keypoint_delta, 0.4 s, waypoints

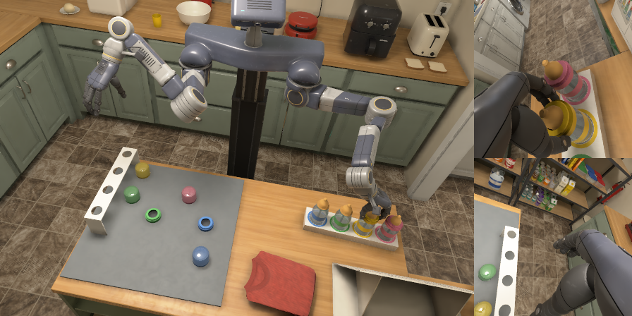R -370 708 877, 0 100 0, -58 0 -82, 96, tips 15 -12 123, 21 106 124, 4 106 125, -13 107 122, -28 104 102. L 547 984 665, 0 100 0, -99 0 -14, 50, tips 16 -12 124, 24 -77 125, 6 -78 125, -10 -43 56, -22 -42 51. Base. Camera 1113, 5 73 68, 100 -7 0

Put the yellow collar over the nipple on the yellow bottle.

R500500500 L500508500518500530481500470t502469494i497515497m501515496r500500500l500500500 B500500500
